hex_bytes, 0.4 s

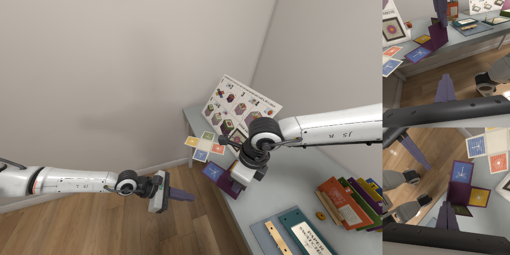R 158 455 201, -2 100 -1, 66 2 75, 0. L -1 559 206, 79 62 5, 6 -1 -100, 0. Base. Camera 1315, 0 65 76, 100 0 0

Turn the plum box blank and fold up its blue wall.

73D8AA7FD7F17D9279FFF800800800800800800FFF800800800
